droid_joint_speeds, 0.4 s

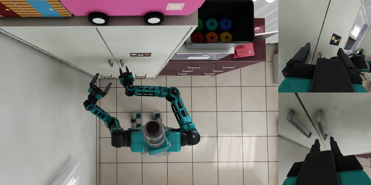R joints 69 -14 -76 79 17 -83 67, 508 205 1065, 76 24 -60, 31 -95 0, 36. L joints 7 12 43 128 95 -66 -33, 419 321 1213, 79 -53 30, -59 -80 14, 94. Torso joints 259. Camera 303 100 2290, 3 0 -100, -1 -100 0

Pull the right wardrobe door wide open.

[0.04, -0.10, 0.06, -0.38, 0.07, 0.23, -0.14, 0.61, 0.00, 0.00, 0.00, 0.00, 0.00, 0.00, -0.01, 0.00, 0.002]
